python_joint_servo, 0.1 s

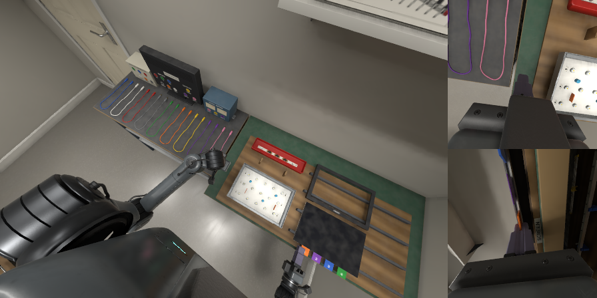R joints -39 22 -8 76 24 52 -60, 263 -374 35, 100 10 0, 0 0 -100, 2. L joints -13 7 -12 119 -33 -91 53, 373 162 120, 25 3 -97, 10 -100 0, 0. Torso joints 611. Base. Camera 206 32 868, 30 21 -93, 58 -82 0
right.servo_j([-0.676, 0.379, -0.147, 1.319, 0.415, 0.900, -1.039])
right.gripper.move(0.002)
left.servo_j([-0.221, 0.126, -0.210, 2.070, -0.580, -1.591, 0.916])
left.gripper.move(0.000)
torso.move(0.611)
base.move(0.000, 0.000, 0.000)

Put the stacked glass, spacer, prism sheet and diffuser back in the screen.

right.servo_j([-0.699, 0.386, -0.138, 1.362, 0.428, 0.901, -1.039])
right.gripper.move(0.000)
left.servo_j([-0.220, 0.127, -0.212, 2.068, -0.579, -1.591, 0.918])
